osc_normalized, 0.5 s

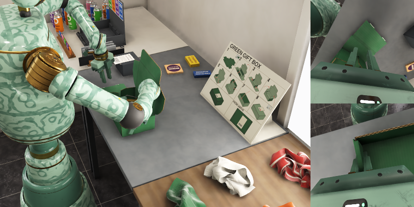R 358 -112 847, -44 3 -90, 3 100 1, 9. L 370 211 927, 12 0 -99, 88 46 11, 28. Base. Camera -75 -1302 1903, 34 73 -59, 90 -43 -1

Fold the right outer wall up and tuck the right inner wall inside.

[0.003, -0.162, -0.033, -0.003, -0.003, 0.041, 1.00, -0.002, 0.144, -0.080, -0.049, 0.061, 0.562, 1.00, 0.000, 0.000, 0.000]
